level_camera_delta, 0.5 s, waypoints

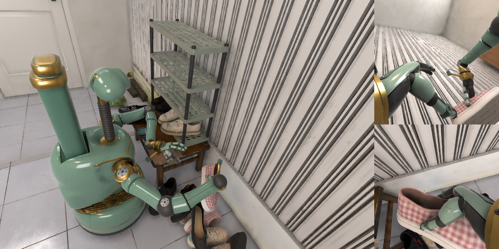R 195 770 567, -40 63 67, 82 57 -5, 58, tips 15 3 106, 18 73 107, 3 74 105. L 35 686 632, 84 27 -46, -22 96 16, 81, tips 13 16 100, 17 -95 101, 3 -94 103. Camera 1150, 6 62 79, 100 -9 0

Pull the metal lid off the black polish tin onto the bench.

R559651515468517488485t503544491i499481499m500485497 L502506535462484553500t500500500m500500501
